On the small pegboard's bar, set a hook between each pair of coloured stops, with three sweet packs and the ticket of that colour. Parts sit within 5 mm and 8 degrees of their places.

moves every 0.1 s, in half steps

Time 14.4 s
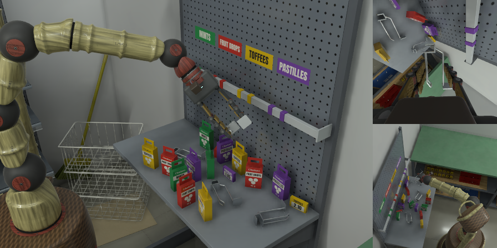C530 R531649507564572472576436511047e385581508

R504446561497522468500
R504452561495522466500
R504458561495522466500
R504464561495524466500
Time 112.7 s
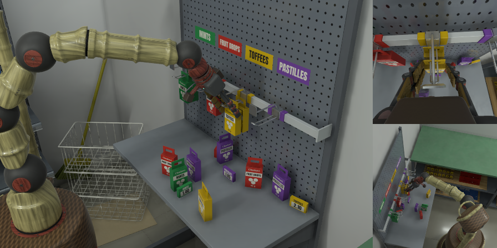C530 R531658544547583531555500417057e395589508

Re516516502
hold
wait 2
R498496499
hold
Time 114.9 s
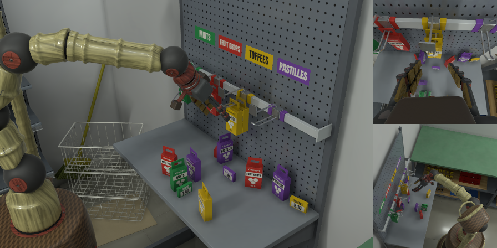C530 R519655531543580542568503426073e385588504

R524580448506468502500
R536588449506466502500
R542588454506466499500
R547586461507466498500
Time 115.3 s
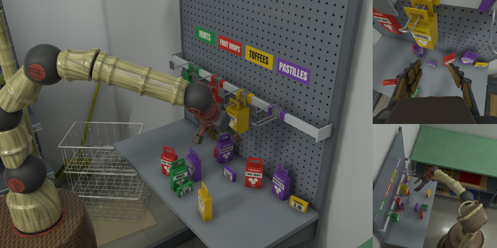C530 R528674522530578555583506445073e402595499

R554584468505468496500
R565580474502468494500
R568570486500472493500
R566556495499476492500
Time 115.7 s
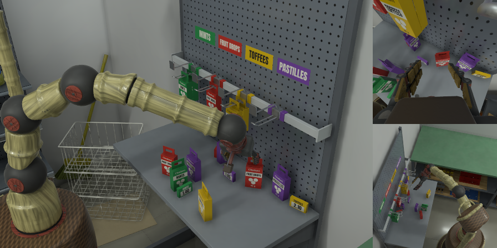C530 R541690517519576562594504465073e425607493

R553538503498482493500
R536520505498488493500
R520508503499494494500
R507500500500498497500
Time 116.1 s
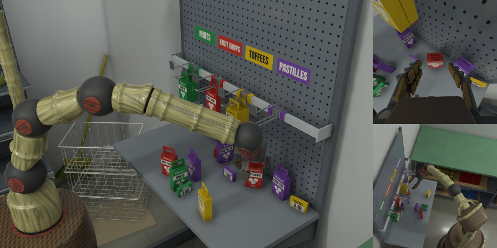C530 R549695518517576562596501473073e436615491

hold
hold
hold
R501508508
R502518517
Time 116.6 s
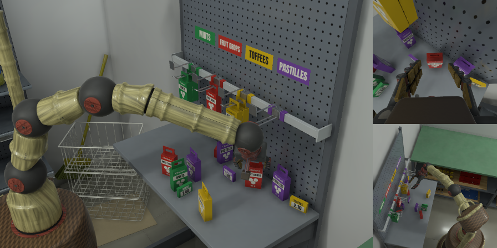C530 R549696518517576562596501473073e436616492

R506530525
R505532529
R505532529
R505528526500502500482
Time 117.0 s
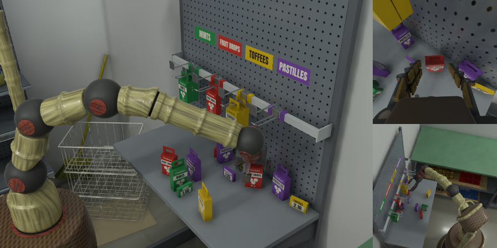C530 R551703524517576562596501473073e439618494

R504524521
R502518517
R500508507
hold
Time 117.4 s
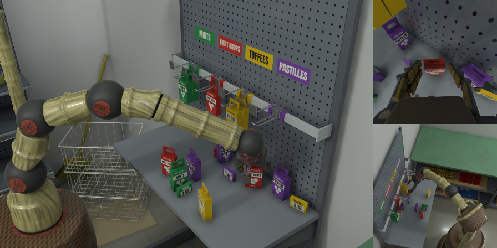C530 R551707528517577562596501472071e440620495

hold
hold
R498498499
hold
hold
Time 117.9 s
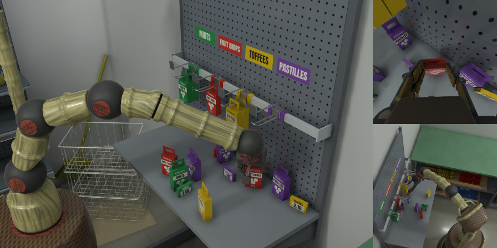C530 R551707528517577562596501472057e440620495

hold
R496484495
R496472492
R490460490501500498500
R480460490
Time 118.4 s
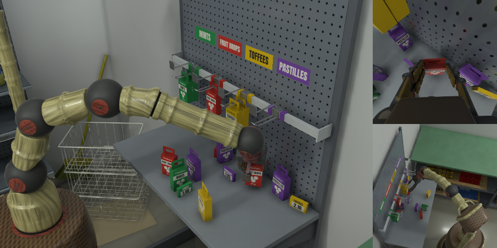C530 R551703527517576562596501472057e439618495

R464454488502502497500
R448446486504504495500
R432436486504506495500
R422430491504508495500
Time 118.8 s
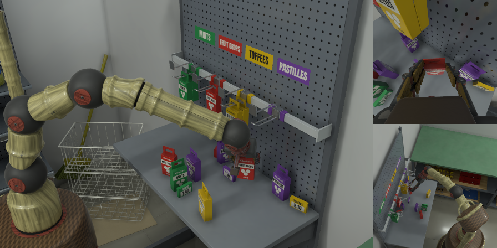C530 R541693524521574563595499469057e427609495

R418432503503510500500
R415434519502514501500
R419436537501516506500
R420440550498518509500
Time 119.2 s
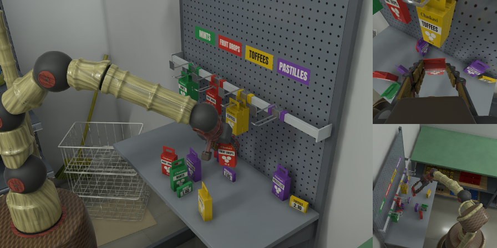C530 R525680527528573562592499460057e406598498

R425444559499520512500
R428446566499522512500
R429448567499522512500
R430448570497524510500
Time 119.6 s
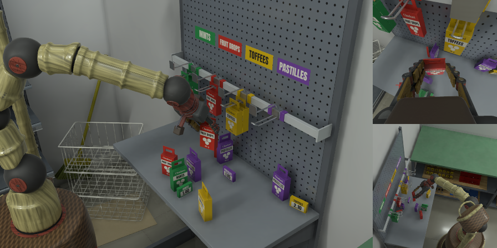C530 R510670541532577556584505446057e386590503

R434450573498526509500
R439450574500528507500
R447450573499530504500
R458452571498532499500
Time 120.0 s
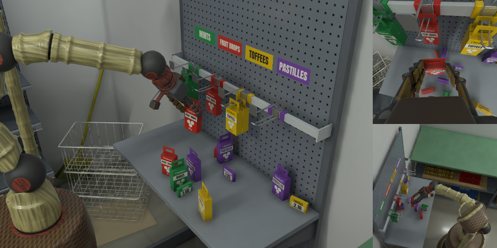C530 R497660556539579547571507430057e369587505

R476462557496528495500
R495474539497524490500
R509482522499516492500
R507488510500510493500
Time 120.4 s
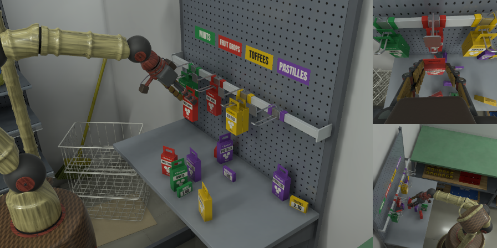C530 R495655565551578536557501418057e363585503

R503492502
R498494499501502498500
hold
hold
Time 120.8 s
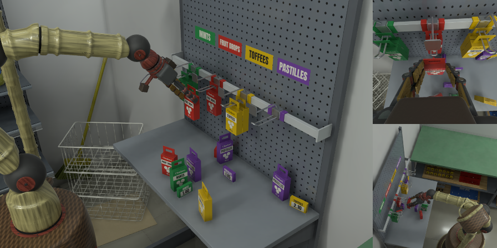C530 R496655566553577535555500417057e363585503

R505500504
R513502510
R518506513
R519506512501502498500
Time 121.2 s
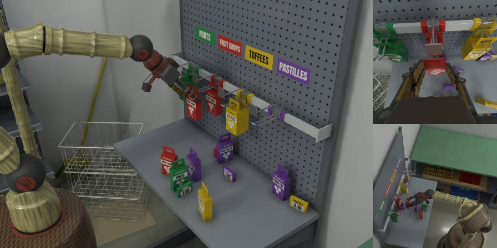C530 R499656568553577535556500417057e366585504

R519508512
R520506513
R522506514
R525502514
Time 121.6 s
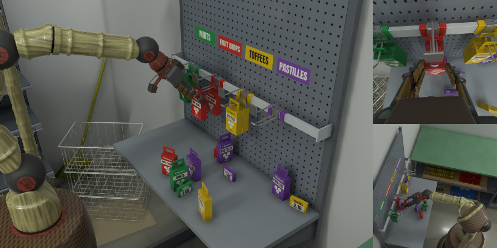C530 R503658571553577535555500416057e371586507

R528496516
R531494519
R525498517
R517500510
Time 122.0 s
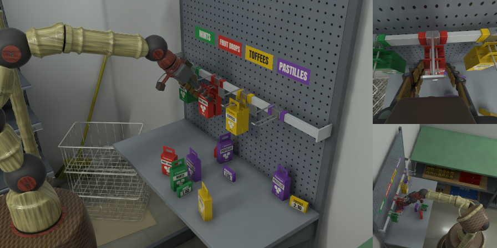C530 R510658575553577535555500416057e378586509

hold
Re508514503
hold
R498496499
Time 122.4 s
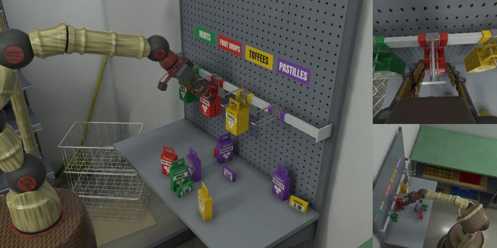C530 R511658575553577535555500416057e379587510

R498496499500500500512
R498498499
hold
hold
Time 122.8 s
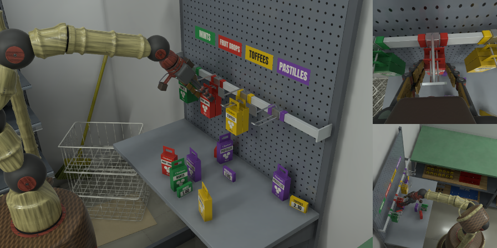C530 R511659576553577535555500416059e379587510

hold
hold
R497494498
R490484493
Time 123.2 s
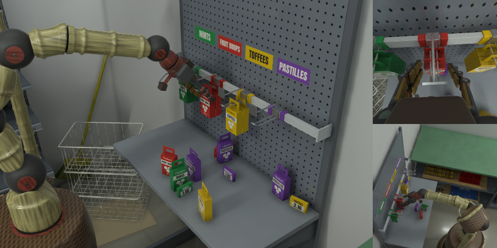C530 R511658576553577535555500416069e379587510

R481472485500500500504
R470462480
R462462474500498500500
R454476468502496501500
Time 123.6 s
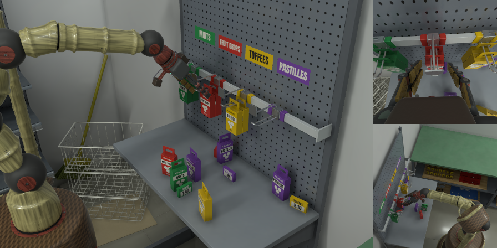C530 R506652572553577535555500417070e373586507

R447496460500492503500
R441524452498488503500
R436546449496486502500
R435566446496484502500
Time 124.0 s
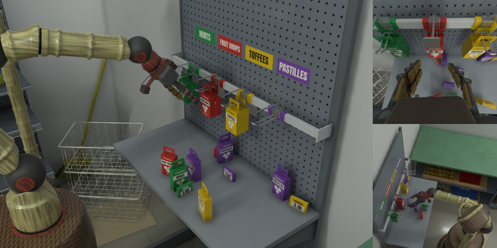C530 R494656563550578539561500421073e362586503

R437574447495480504500
R440580447495478504500
R443582446495478504500
R443586446496478505500
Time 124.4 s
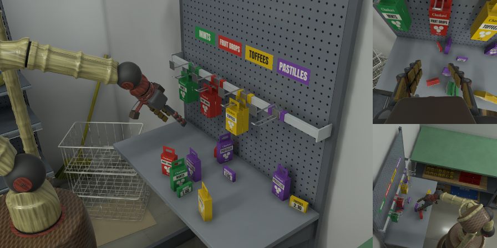C530 R482673553542579544572499431073e354590502

R446584449496476505500
R452576454496478505500
R460564460495480504500
R470546470496486502500
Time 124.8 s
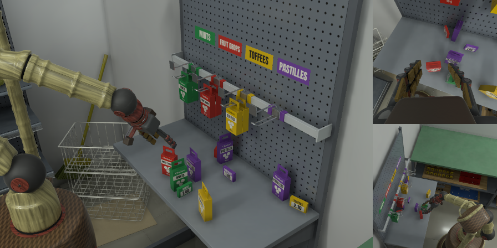C530 R472689543533581548582500443073e353593503

R480530480499490502500
R490512490
hold
hold
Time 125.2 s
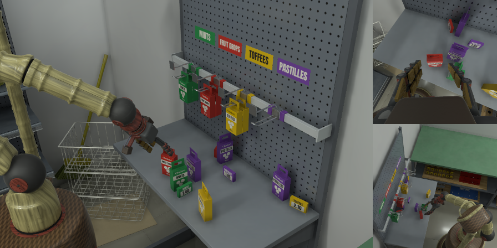C530 R470693541530582549585501447073e354594504

R502508504
R506520512
R511534518
R514536521
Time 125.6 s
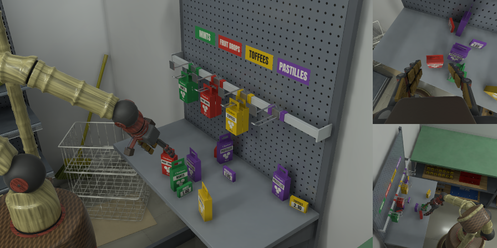C530 R471698543530582549585501447073e357594504

R514536521
R513532520500500500482
R508526516
R506520512
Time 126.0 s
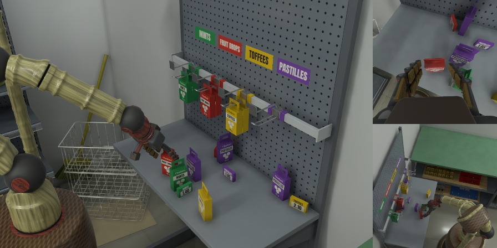C530 R474705548529582549585501447073e364595504

R504510505
hold
hold
R497496498
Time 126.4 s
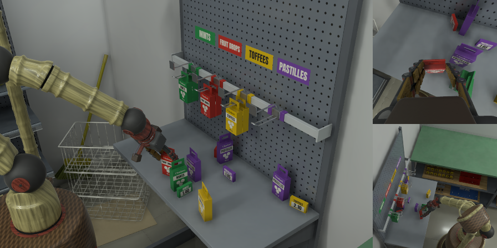C530 R475707549530582549585501447057e366596504

hold
hold
R496482495
R495468494
R496454495
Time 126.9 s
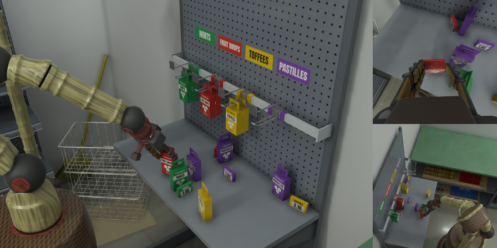C530 R475704548530582549585501447057e364595504

R498446499500502500500
R506430505498504499500
R515414514498508499500
R526406525500512497500
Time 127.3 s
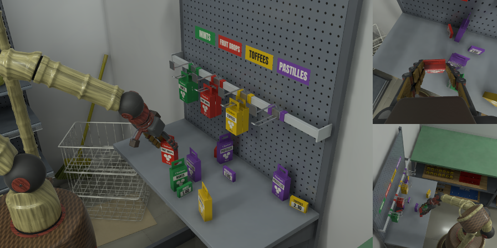C530 R476691550532582547583500444057e359592503

R535406534501516498500
R541410539500520500500
R547410541500524500500
R548412539500526500500
